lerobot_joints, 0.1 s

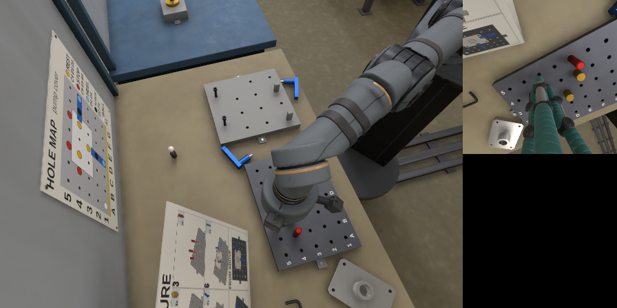R joints 6 3 75 25 -29 97 -18, 732 -99 944, 0 0 -100, -34 -94 0, 14. Torso joints 824. Base. Camera 924 -52 1606, -34 -33 -88, -64 77 -4
{"j1.pos": 6.5, "j2.pos": 2.6, "j3.pos": 74.8, "j4.pos": 24.6, "j5.pos": -29.0, "j6.pos": 96.5, "j7.pos": -18.2, "grip.pos": 11, "t1.pos": 824.0, "forward.pos": 0.0, "left.pos": 0.0, "turn_left.pos": 0.0}

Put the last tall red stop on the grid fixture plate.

{"j1.pos": 6.5, "j2.pos": 2.7, "j3.pos": 74.7, "j4.pos": 24.9, "j5.pos": -28.9, "j6.pos": 96.4, "j7.pos": -18.2, "grip.pos": 0, "t1.pos": 824.0, "forward.pos": 0.2, "left.pos": -0.2, "turn_left.pos": 0.0}
